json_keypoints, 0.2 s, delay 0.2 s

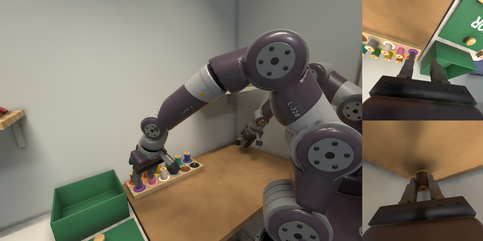R 496 -273 850, 51 -24 -83, 41 91 -1, 31. L 413 374 942, 46 9 -88, -18 98 1, 41. Base. Camera -58 519 1246, 81 -52 -25, -55 -83 -7
{"right": {"points": [434.4, -244.6, 949.2, 485.2, -296.6, 850.3, 506.5, -249.7, 849.9]}, "left": {"points": [358.5, 362.6, 1048.5, 407.7, 403.7, 942.6, 418.9, 343.4, 942.2]}, "base": [0.0, 0.0, 0.000]}

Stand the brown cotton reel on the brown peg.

{"right": {"points": [430.0, -180.3, 967.9, 486.9, -225.4, 869.2, 501.9, -178.5, 868.7]}, "left": {"points": [358.4, 363.0, 1048.5, 407.7, 403.9, 942.5, 418.8, 343.7, 942.2]}}
